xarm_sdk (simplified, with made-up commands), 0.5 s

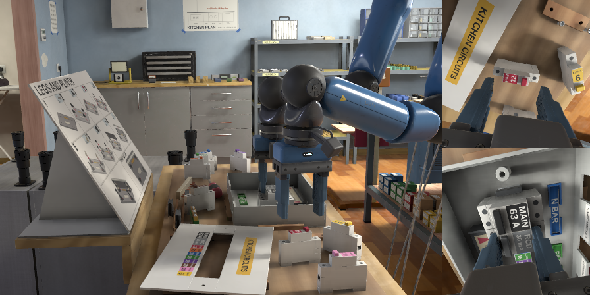R 473 69 80, 0 -1 -100, 100 0 0, 41. L 467 345 117, 1 0 -100, -98 -18 -1, 59. Base. Camera 652 1203 414, -5 -98 -20, -100 5 -1
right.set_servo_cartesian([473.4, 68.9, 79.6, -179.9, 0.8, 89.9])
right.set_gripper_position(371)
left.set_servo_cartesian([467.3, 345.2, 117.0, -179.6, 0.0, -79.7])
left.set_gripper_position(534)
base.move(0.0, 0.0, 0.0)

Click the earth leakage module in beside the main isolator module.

right.set_servo_cartesian([472.3, 68.8, 78.3, -179.9, 0.8, 89.9])
right.set_gripper_position(470)
left.set_servo_cartesian([468.7, 337.8, 76.6, -179.8, 0.0, -80.3])
left.set_gripper_position(172)
base.move(0.0, 0.1, 0.0)
